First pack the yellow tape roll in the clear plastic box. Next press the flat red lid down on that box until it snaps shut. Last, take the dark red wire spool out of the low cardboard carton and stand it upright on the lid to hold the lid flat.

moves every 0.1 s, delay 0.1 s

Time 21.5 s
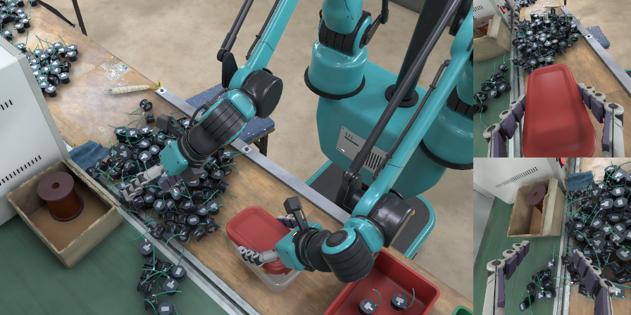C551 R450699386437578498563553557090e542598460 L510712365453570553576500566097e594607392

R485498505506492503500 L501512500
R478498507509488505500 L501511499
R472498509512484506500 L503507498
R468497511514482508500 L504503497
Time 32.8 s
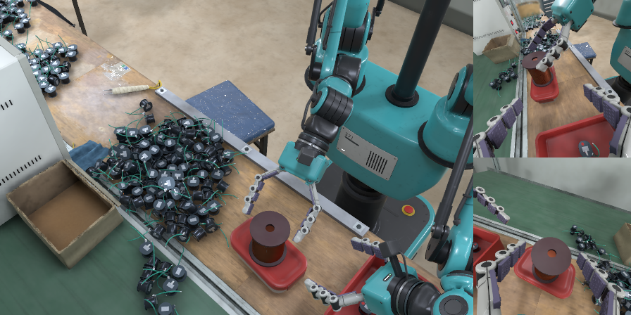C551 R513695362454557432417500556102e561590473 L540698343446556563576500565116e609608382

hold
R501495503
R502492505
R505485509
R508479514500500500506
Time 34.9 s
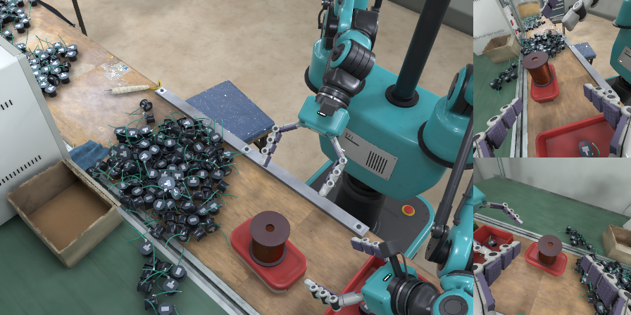C551 R522678376454557432417500556116e569588505 L540698343446556563576500565116e609608382

hold
hold
hold
hold
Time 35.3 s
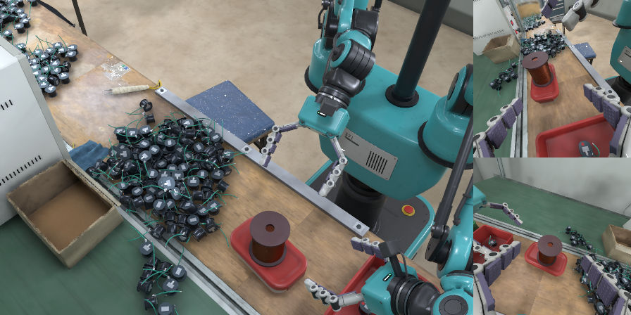C551 R522678376454557432417500556116e569588505 L540698343446556563576500565116e609608382

done
